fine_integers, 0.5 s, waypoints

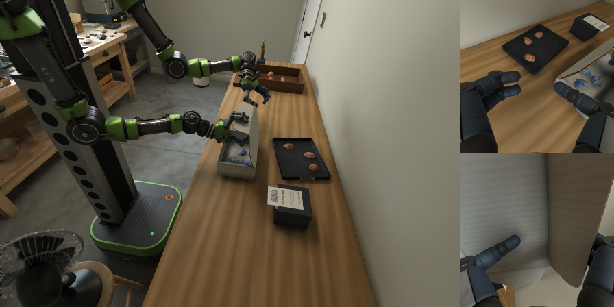R 640 -24 1009, 94 1 35, -35 -1 94, 52, tips 0 -33 129, 12 36 131, -12 36 131. L 673 217 982, 63 -53 -57, -64 -77 0, 47, tips 0 33 130, 12 -32 131, -12 -32 131. Base. Camera 651 -719 1476, -9 75 -66, 99 16 5
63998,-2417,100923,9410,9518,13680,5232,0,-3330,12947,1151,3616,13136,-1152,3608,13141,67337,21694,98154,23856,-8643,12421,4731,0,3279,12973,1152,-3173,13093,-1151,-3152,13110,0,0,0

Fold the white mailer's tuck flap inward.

64265,-2609,99236,9516,9538,13547,3588,0,-3354,12988,1152,2593,12860,-1151,2593,12855,67412,21635,98068,23859,-8637,12402,4748,0,3283,12966,1152,-3125,13125,-1151,-3245,13120,-27,-1,0
